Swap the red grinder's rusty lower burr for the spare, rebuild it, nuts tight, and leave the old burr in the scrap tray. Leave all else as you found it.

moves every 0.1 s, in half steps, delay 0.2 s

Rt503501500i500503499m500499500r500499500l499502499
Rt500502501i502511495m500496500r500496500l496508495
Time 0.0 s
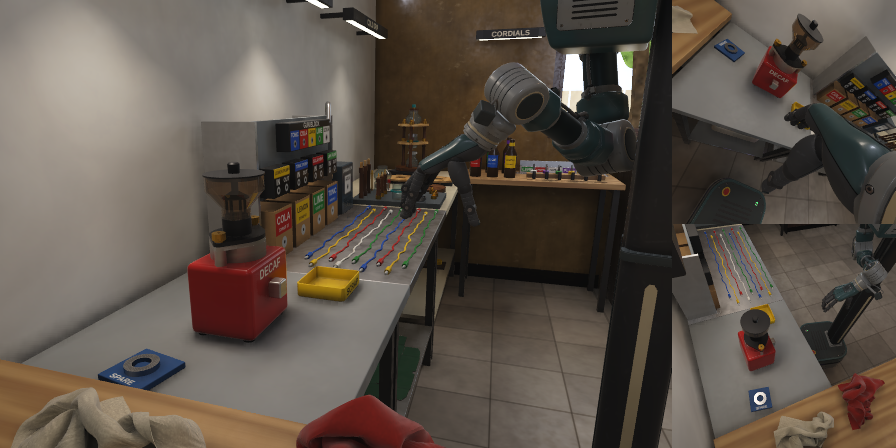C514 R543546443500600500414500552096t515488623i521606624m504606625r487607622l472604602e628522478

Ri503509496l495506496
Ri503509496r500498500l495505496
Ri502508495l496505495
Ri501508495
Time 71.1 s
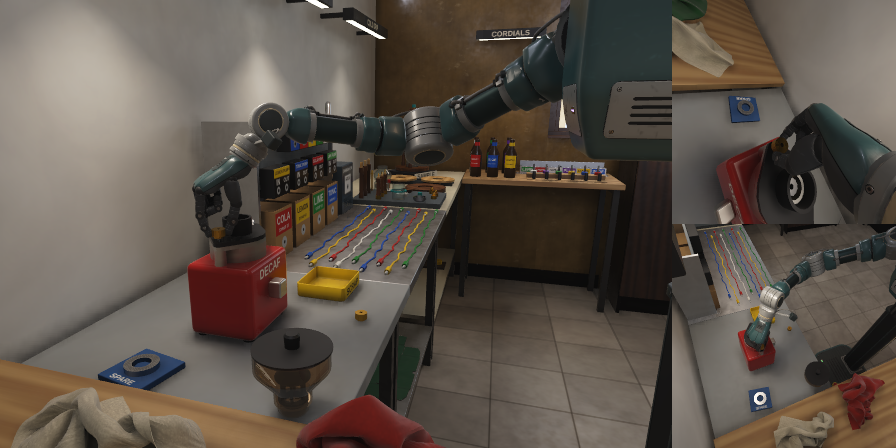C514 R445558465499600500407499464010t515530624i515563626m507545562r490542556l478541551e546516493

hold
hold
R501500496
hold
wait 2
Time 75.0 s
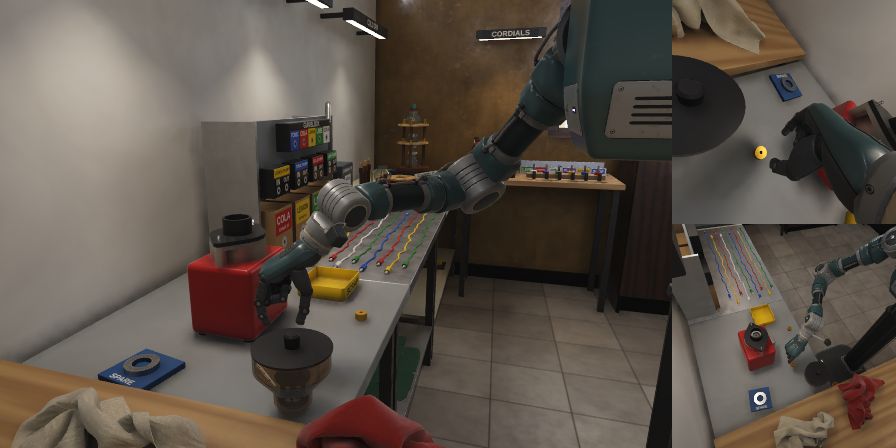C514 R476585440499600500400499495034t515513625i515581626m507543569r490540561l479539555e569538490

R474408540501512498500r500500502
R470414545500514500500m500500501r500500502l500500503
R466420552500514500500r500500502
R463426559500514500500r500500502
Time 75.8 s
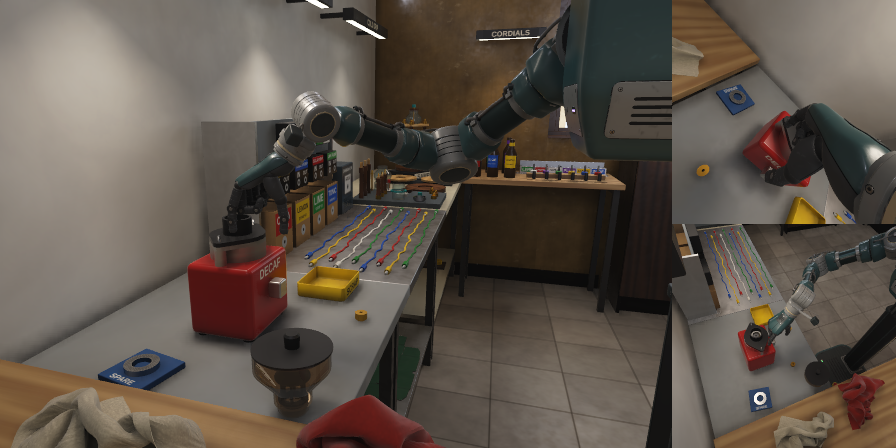C514 R463553461500600500401500513054t515500624i515594626m506543574r490540566l478539559e559526496

R455466569502520501500
R461486561502520501500
R474510540500516500500
R487522519500510500500
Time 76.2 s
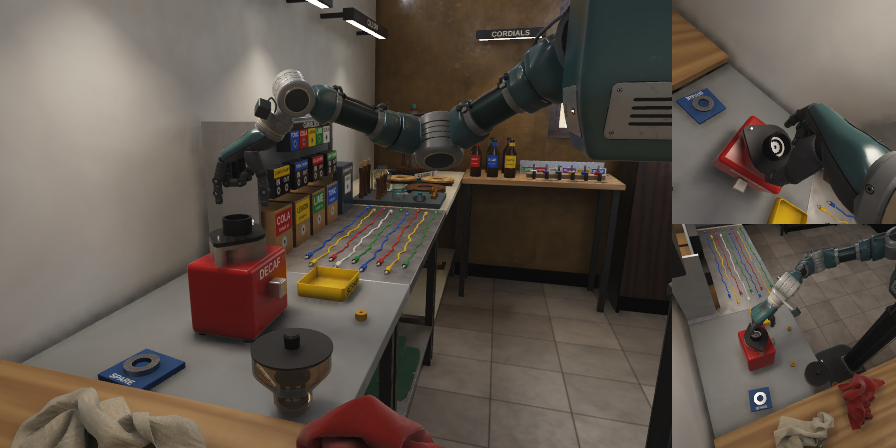C514 R452545478500600500404500528054t515500625i515594626m506543574r490540566l478539559e552518496

R497518503
R501506498501502503500
hold
R503498497
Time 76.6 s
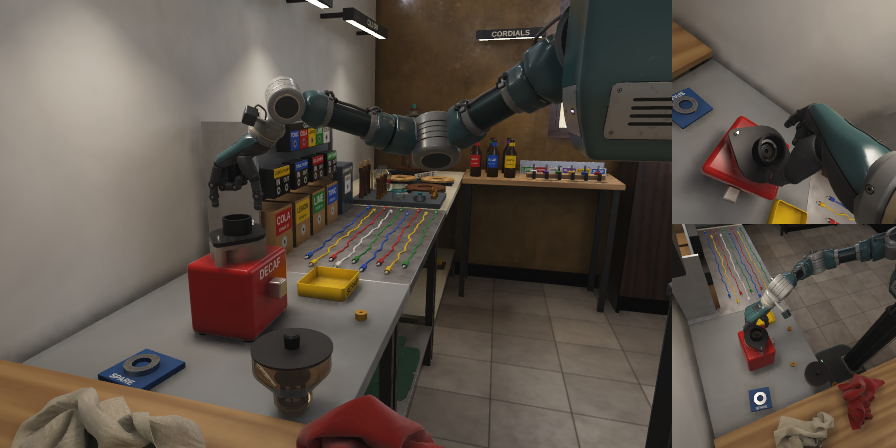C514 R451548481500600500405500533054t515500625i515594626m506543574r490540566l478539559e551519496

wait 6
R501498498
hold
hold
hold
R501522496t500504500i500497500
R501542496501500498500
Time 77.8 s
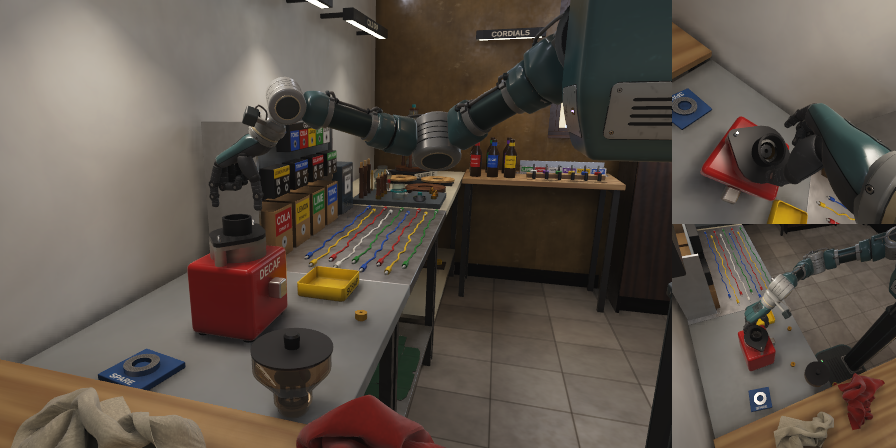C514 R451548481499600500406500533054t515500625i515594626m506543574r490540566l478539559e552519496

R501548496t500504500i500497500
R501536498t500504500i500497500
R503522499t500504500i500497500
Rt500504500i500497500
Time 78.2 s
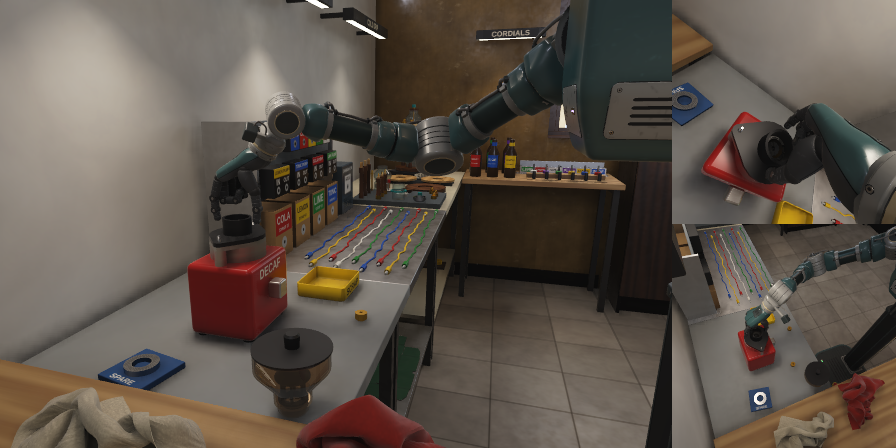C514 R451556481500600500406500533048t515504624i515591626m506543574r490540566l478539559e552522494

Rt500504500i500497500
Rt500504500i500497500
Ri500497500
Rt500503500i500496500
Rt500503500
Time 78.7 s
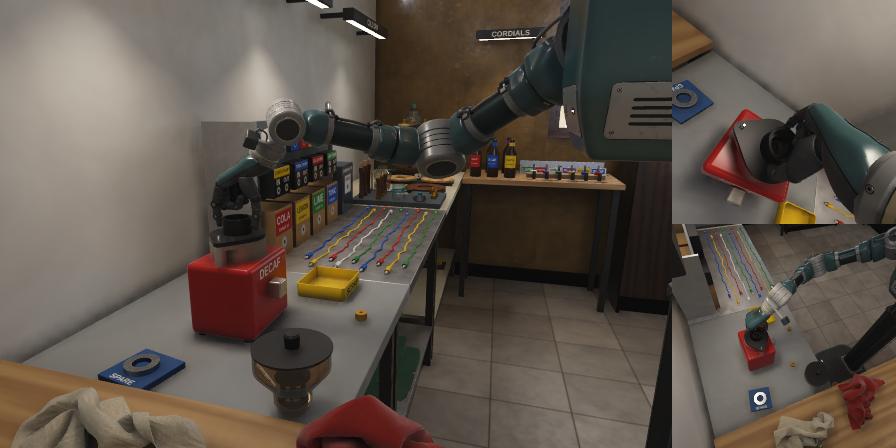C514 R451558481500600500406500533039t515510624i515585626m506543574r490540566l478539559e553523494

Rt500503500i500496500
Rt500498500i500496500
Rt501500500i500499500
Rt501506500i501495500m500500499r500500499l501500499
Rt501512499i501489499m500500497r500500497l501500497
Rt500515498i501486498
Rm500500497r500500497
Rt500515498i501484498m500500497r500500497l500500498
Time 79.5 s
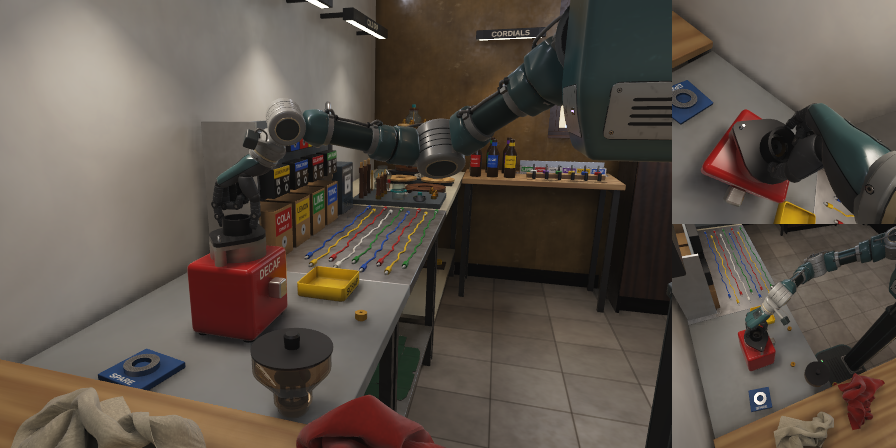C514 R451558481500600500406500533035t515512625i515581626m506543573r490540565l479539558e553523494

Rt501515498m500500497l501500498
Rm500500497r500500497l501501498
R501494496m500500497r500500497l500501498
R501490496
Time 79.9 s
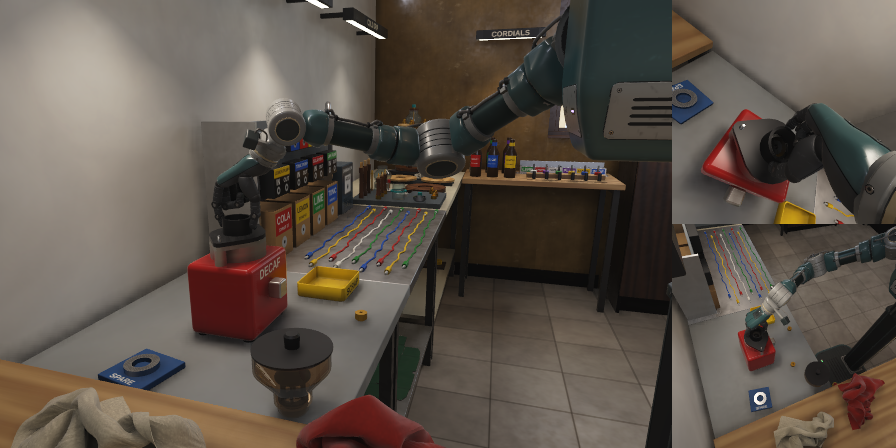C514 R451558481500600500406500533034t515513624i515580625m506543568r490540561l479540555e553523494

R501484496m501500497r500501497l500500498
R501480498
R501478498m500501498l500501498
R503474497
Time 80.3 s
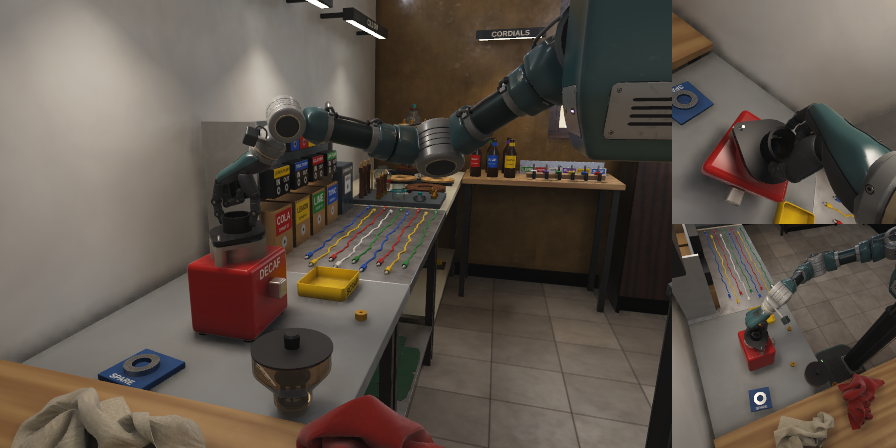C514 R451556481500600500406500533034t515513624i515581625m506543565r490540558l479540553e553522494

R506462494m500501499r499502499
R516450491
R544458477e520490522
R575480464
